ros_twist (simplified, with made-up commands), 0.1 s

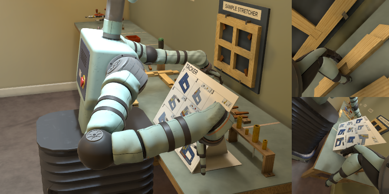R 221 -421 141, 0 0 -100, 34 94 0, 81, tips 13 -10 103, 18 89 104, 3 90 105. L 690 417 16, 0 1 -100, -100 -7 0, 56, tips 12 -5 105, 18 -74 105, 3 -74 106. Base. Camera -181 -1213 693, 26 89 -37, 96 -28 0

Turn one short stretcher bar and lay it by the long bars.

right_twist: {linear: {x: 0.000, y: 0.000, z: 0.000}, angular: {x: 0.00, y: 0.00, z: 0.00}}
right_gripper: {position: 0.081}
right_thumb: {thumb_x: 0.000, thumb_y: 0.000, thumb_z: 0.000}
right_index: {index_x: 0.000, index_y: 0.000, index_z: 0.000}
right_middle: {middle_x: 0.000, middle_y: 0.000, middle_z: 0.000}
left_twist: {linear: {x: 0.000, y: 0.000, z: 0.000}, angular: {x: 0.00, y: 0.00, z: 0.00}}
left_gripper: {position: 0.056}
left_thumb: {thumb_x: 0.000, thumb_y: 0.000, thumb_z: 0.000}
left_index: {index_x: 0.000, index_y: 0.000, index_z: 0.000}
left_middle: {middle_x: 0.000, middle_y: 0.000, middle_z: 0.000}
cmd_vel: {linear: {x: 0.000, y: 0.000}, angular: {z: 0.00}}
